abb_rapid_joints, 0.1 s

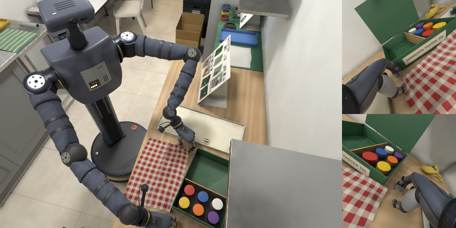R joints 66 11 -53 25 82 -45 -32, 760 -132 39, 1 19 -98, 86 50 11, 30, tips 15 24 124, 24 70 125, 6 69 125, -10 40 66, -21 39 59. L joints 86 41 -122 108 18 -60 120, 572 175 36, 21 -12 -97, -95 -26 -17, 30, tips 15 -24 124, 24 -69 126, 7 -69 125, -10 -40 66, -22 -39 59. Torso joints 701. Base. Camera 874 -206 1002, -44 40 -81, 67 74 0
T_ROB_R: MoveAbsJ [65.7,10.7,-53.3,25.4,82.0,-45.3,-32.4], vmax, fine, tool0;
T_ROB_R: g_MoveTo 29.9;
T_ROB_R: Set_thumb [15.1,24.4,124.0];
T_ROB_R: Set_index [23.7,69.5,124.7];
T_ROB_R: Set_middle [6.4,69.2,125.1];
T_ROB_R: Set_ring [-10.2,40.5,66.4];
T_ROB_R: Set_little [-21.5,39.0,59.4];
T_ROB_L: MoveAbsJ [85.7,41.1,-121.7,107.5,18.2,-59.8,120.2], vmax, fine, tool0;
T_ROB_L: g_MoveTo 29.8;
T_ROB_L: Set_thumb [14.8,-24.4,124.4];
T_ROB_L: Set_index [23.7,-69.4,125.5];
T_ROB_L: Set_middle [6.6,-69.1,125.2];
T_ROB_L: Set_ring [-9.8,-40.2,65.6];
T_ROB_L: Set_little [-21.5,-38.7,59.5];
Set_torso [701.0];
Set_base [0.0,0.0,0.0];

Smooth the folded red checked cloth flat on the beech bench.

T_ROB_R: MoveAbsJ [65.7,10.8,-53.4,25.6,82.0,-45.3,-32.3], vmax, fine, tool0;
T_ROB_R: g_MoveTo 29.8;
T_ROB_R: Set_thumb [15.1,24.2,124.1];
T_ROB_R: Set_index [24.0,69.8,125.3];
T_ROB_R: Set_middle [6.5,69.5,125.1];
T_ROB_R: Set_ring [-10.2,40.2,66.4];
T_ROB_R: Set_little [-20.6,39.1,59.1];
T_ROB_L: MoveAbsJ [85.7,41.1,-121.7,107.6,18.2,-59.9,120.2], vmax, fine, tool0;
T_ROB_L: g_MoveTo 29.6;
T_ROB_L: Set_thumb [14.3,-24.0,124.4];
T_ROB_L: Set_index [23.6,-69.7,125.6];
T_ROB_L: Set_middle [6.8,-69.3,125.3];
T_ROB_L: Set_ring [-9.9,-40.1,65.5];
T_ROB_L: Set_little [-20.9,-39.4,58.8];
Set_base [0.1,0.0,0.0];
